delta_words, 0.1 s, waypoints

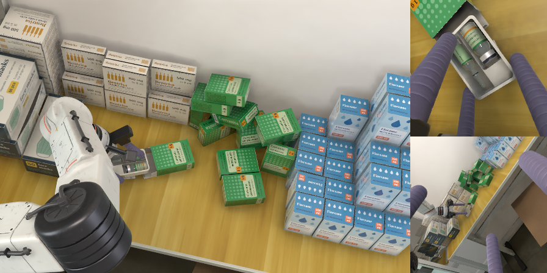R 1 955 -78, 51 7 86, 85 10 -51, 116. L -86 1188 637, 43 89 14, -18 23 -96, 71. Camera 1234, 8 85 52, 100 -9 0

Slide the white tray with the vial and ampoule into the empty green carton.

R right 0 L right 23 down 8 away 6 cw 1 tipright 1 close 5
